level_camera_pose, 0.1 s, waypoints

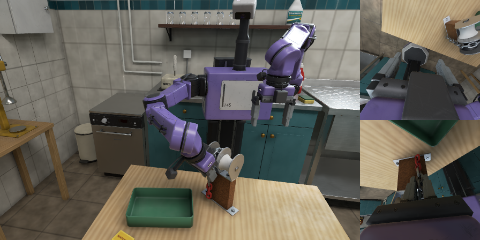R 99 429 561, 41 84 35, -65 0 76, 19. L 298 276 641, 0 100 0, -100 0 -2, 94. Camera 546, 0 39 92, 100 -1 0
R525607390541584535435500576019 L574569410500600500400500498094

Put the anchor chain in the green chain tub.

R524606390541584535435500576000
